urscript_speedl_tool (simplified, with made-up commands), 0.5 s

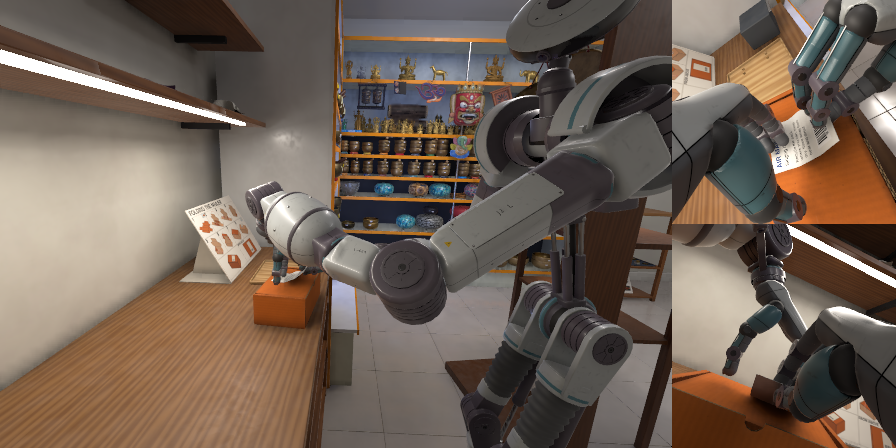R -83 351 932, -81 57 -13, -59 -81 9, 0, tips 21 52 152, 29 68 153, 5 67 153. L -161 360 902, 0 99 -14, 4 -14 -99, 67, tips 21 -13 153, 30 -100 155, 6 -101 154. Base. Camera 1316, 1 22 98, 100 -3 0

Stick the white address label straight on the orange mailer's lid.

right: speedl(in_tool([0.003, 0.007, -0.006, 0.00, 0.00, 0.00]), a=5)
right: rq_move(254)
right: set_thumb([0.000, -0.015, 0.005])
right: set_index([0.000, 0.016, 0.004])
right: set_middle([0.000, 0.009, 0.003])
left: speedl(in_tool([0.000, 0.000, 0.000, 0.00, 0.00, 0.00]), a=5)
left: rq_move(95)
left: set_thumb([0.000, 0.000, 0.000])
left: set_index([0.000, -0.007, 0.000])
left: set_middle([0.000, 0.000, 0.000])
set_base([0.000, 0.000, 0.000])
